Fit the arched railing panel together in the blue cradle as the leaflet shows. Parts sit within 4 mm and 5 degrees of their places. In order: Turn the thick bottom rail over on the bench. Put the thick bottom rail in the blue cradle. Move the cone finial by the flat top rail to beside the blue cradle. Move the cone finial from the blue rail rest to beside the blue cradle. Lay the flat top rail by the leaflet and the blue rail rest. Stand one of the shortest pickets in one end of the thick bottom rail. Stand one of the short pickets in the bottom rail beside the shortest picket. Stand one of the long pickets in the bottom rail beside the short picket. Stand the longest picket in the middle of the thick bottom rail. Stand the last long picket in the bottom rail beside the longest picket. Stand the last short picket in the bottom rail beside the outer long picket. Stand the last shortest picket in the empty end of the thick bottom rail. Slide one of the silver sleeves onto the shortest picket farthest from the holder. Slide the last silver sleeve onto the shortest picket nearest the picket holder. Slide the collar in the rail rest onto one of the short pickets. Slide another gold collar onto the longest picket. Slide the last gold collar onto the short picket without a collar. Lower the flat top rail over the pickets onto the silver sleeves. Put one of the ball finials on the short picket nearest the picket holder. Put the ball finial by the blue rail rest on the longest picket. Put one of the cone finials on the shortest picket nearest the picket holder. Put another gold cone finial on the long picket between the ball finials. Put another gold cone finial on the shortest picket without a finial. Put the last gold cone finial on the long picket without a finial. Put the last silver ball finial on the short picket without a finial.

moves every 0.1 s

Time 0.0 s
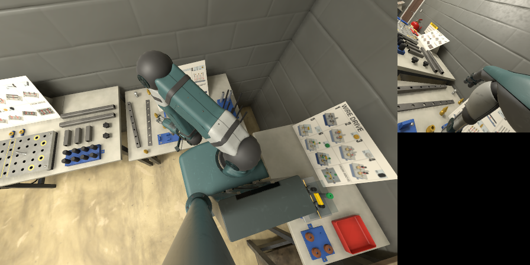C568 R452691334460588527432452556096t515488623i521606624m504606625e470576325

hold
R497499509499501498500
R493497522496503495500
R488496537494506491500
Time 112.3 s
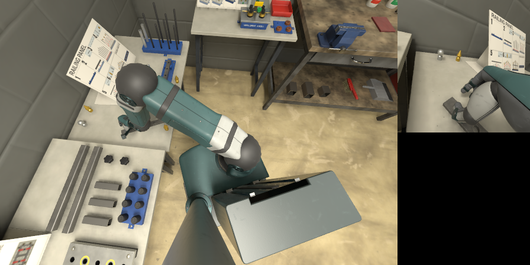C568 R391693332458589483436484575030t517519623i515585628m506543574e464570308

Ri500520495
Rt499486497
Rt500494499
hold
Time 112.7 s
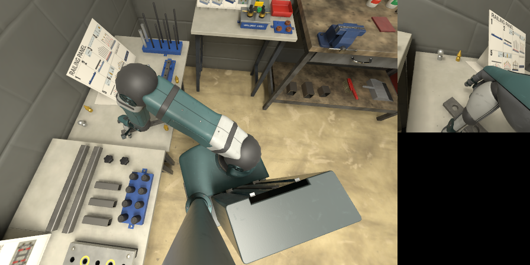C568 R391693332458589483436484575069t515488623i515601625m506543574e464570308

hold
hold
hold
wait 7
R512496505499502499500t500514501i500493500
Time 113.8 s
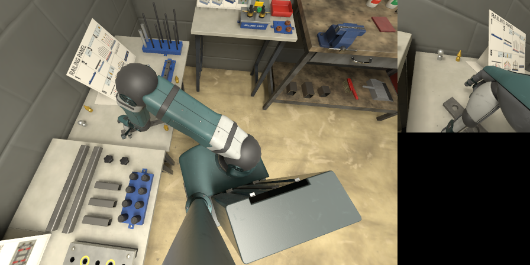C568 R391693332458589483436484575069t515488623i515601625m506543574e464570308

R525491512499504497500t500517500i500489500
R537486518498506496500t500516496
R544485522498507495500t500512489i500490490
R548485524498508495500t501512484i501488483
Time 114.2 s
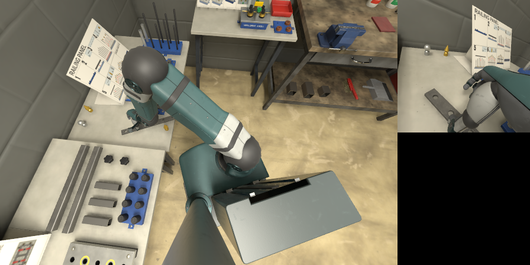C568 R407688339462591485442489581040t516509617i515585621m506543574e471562311

R550485524498509495500t500506491i501490484
R551486523498509494500t500505493i500498493
R552488522498508494500t499502498i499501501
R553489521499508494500t500506498i500497501m500500498
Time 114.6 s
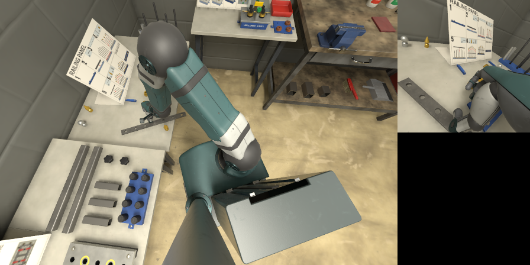C568 R425683347466593486451495587031t516515608i515580610m506543574e482553315

R554491520500508494500t499500501i500498499m500501500
R555496517500508494500t500503500i501495497m500500498
R555504514499508495500t500505499i501494497m500500497
R550518509499508496500t501506499i501494498
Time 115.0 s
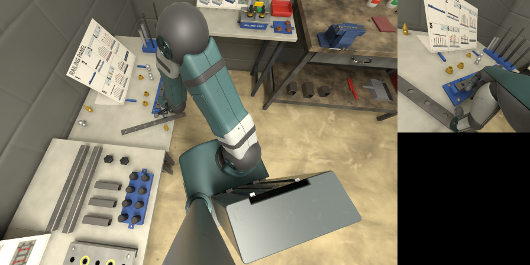C568 R449682354472595489462499592023t516520608i517573607m506544571e492547319

R543530504499507498500t500497499i499504500m500500502
R528535501500505499500i499506500
R514531500
R505519500
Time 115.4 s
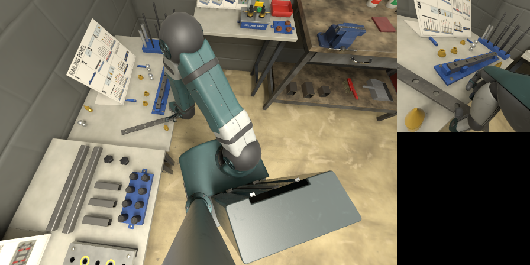C568 R459695354472596491467500594029t516516607i516578607m506544574e490557328

R503508500
hold
hold
R500508501t500502499i500497500
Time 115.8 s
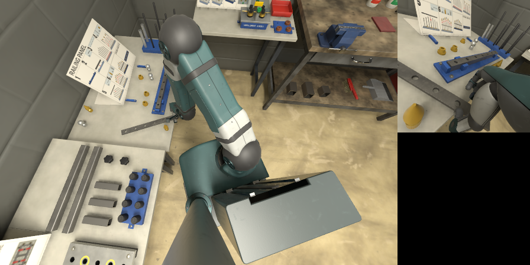C568 R459696354472596491467500595029t516516607i516578607m506544574e489559330

R500517501t500502500
R501521501
R501519500t500504499i500497499
R501512500t501501499i500500501
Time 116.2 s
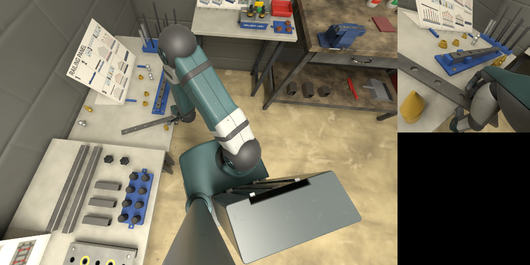C568 R459704355473596491467500595024t516519606i516574607m506544574e486566334

Rt501500500i500501501
Ri500502501
R500501499499500500500
Ri499503501
hold
R500501500t500504500i500497501
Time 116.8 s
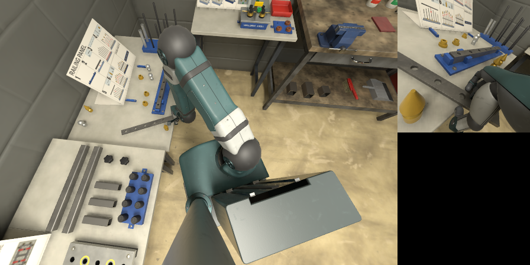C568 R459704355472596491468500595025t516519607i516574607m506544574e486567334

Ri500496501
Rt500504500
Ri500496501
Ri500496501
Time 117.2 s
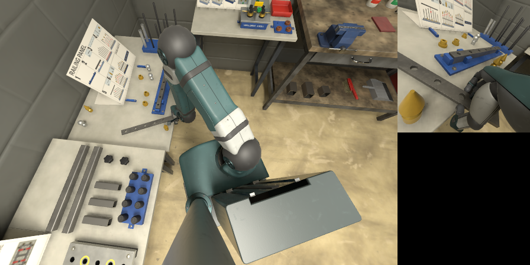C568 R459704355472596491468500595019t516522606i517570607m506544574e486566334

Rt501503500i501496500
Rt501503500i501495500
Rt501504500i500500501
Rt501501500
Rt501505499i501494498m500500499
Rt501511496i502488494m500500497
Rt502516494i503483492
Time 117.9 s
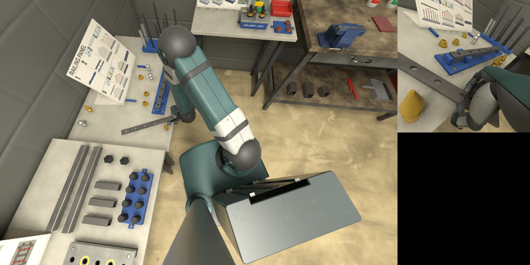C568 R459704355472596491468500595014t517526606i518566607m506544572e486566334

Ri503484492m500500497
Rt502517494i503482492m500500497
Rm500500497
Rm500500497
hold
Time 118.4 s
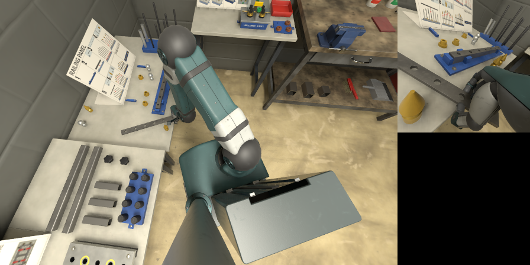C568 R459704355472596491468500595014t517526606i518566608m506544568e486566334

Ri503482491m500500497
R500498500
R500492500m500500497
R500483500
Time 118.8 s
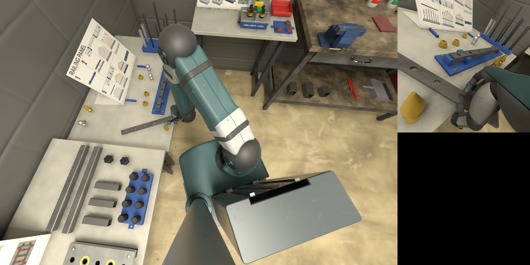C568 R459703354473596490468500595014t517526607i518566609m506544565e486565333

R500474500
R500467500t501518492i503483490m500501499
R500466501
R497471504500498499500
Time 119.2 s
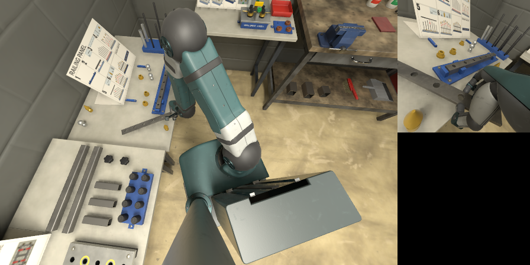C568 R459690355473596491467500595014t517526607i517566609m506545563e492554327

R493480508501496497500
R487489513502494496500
R483494516503492494500
R481497519503490493500
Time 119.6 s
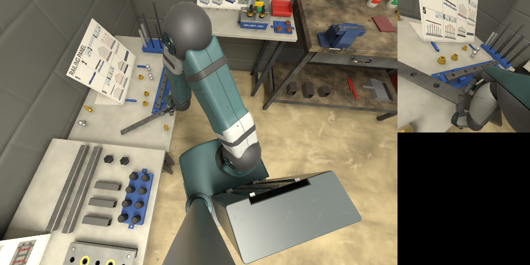C568 R454686360481598491458500591014t517526607i517566609m506545563e494550324

R480498520504489493500
R479499520504489493500
R479499520504489493500
R480498520505489494500
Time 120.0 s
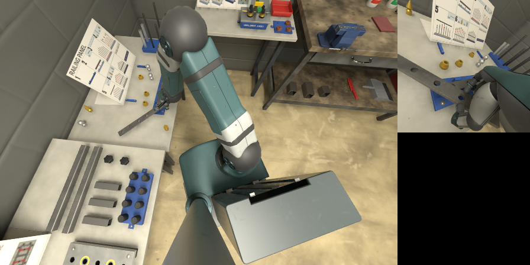C568 R446686369492599494445500583014t517526607i517566609m506545563e492552325

R480498520505489494500
R479498520505488494500
R479498520505488494500
R479498519506489495500
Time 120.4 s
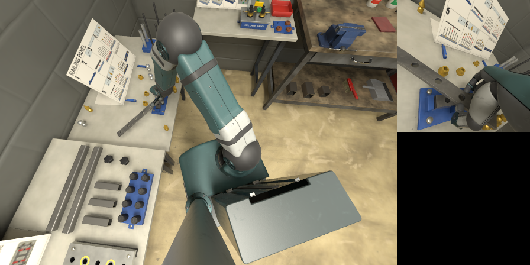C568 R438686377501600500432500573014t517526607i517566609m506545563e489556327

R479498519506489495500
R479499519506489495500
R479499518506489495500
R479498518507489496500
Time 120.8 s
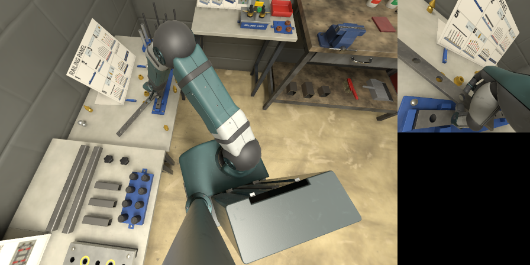C568 R429686385507599509421500562014t517526607i517566609m506545563e486561329

R478498517507489496500
R477498517507489496500
R478498516507489496500
R478498515507489496500
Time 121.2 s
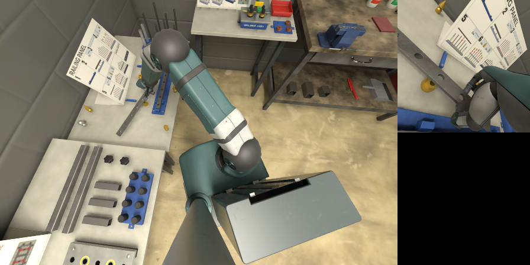C568 R420686392511597520413500548014t517526607i517566609m506545563e482566330

R479498514507490497500
R483499510506491498500
R486498508505493499500
R488498506504494499500
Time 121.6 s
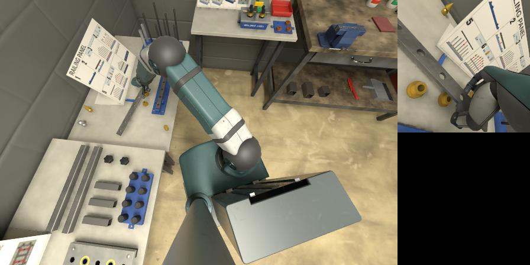C568 R414686397512595528408500539014t518526607i517566609m506545563e479571331

R488498505504495499500
R487499505505494499500
R485498505505493499500
R487498504505494499500
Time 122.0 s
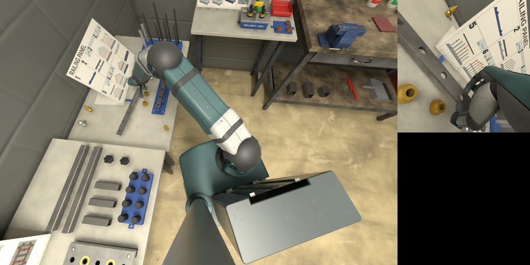C568 R407686399511593535405500530014t518526607i517566609m506545563e477574331

R489499503504495499500
R487498501504495499500
R484498499504494499500
R479499495505492499500
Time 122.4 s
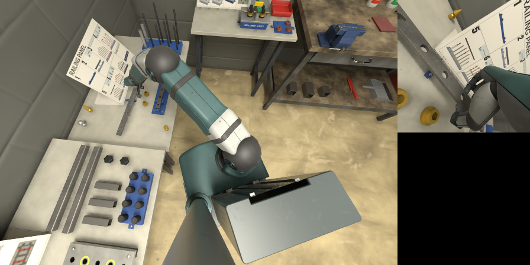C568 R402686400510591541403500523014t518526607i517566609m506545563e475577331

R477500493506491499500
R479502492506492499500
R484507493504494500500
R491515495503496500500
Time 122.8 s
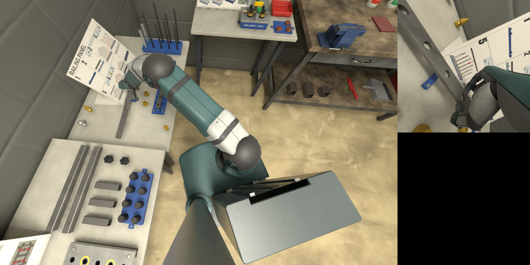C568 R394688398506588547401500513014t518526607i517566609m506545563e471582330

R496523497
R499525498
R500523499
R500518499
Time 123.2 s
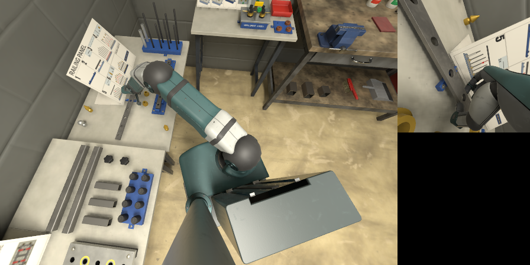C568 R393698397506587548401500512014t518526607i517566609m506545563e469589331

R500512499t499517491
R500505499
hold
hold
R501504499t499509497i502490496
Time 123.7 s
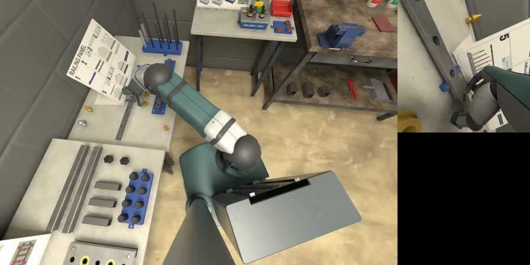C568 R393700398505587549401499512015t518526607i517566608m506545563e468592331

Rt501500500i500499500
Rt500498500i500502500
Rt500495501i500504500
Rt499491500i499511499m500499503
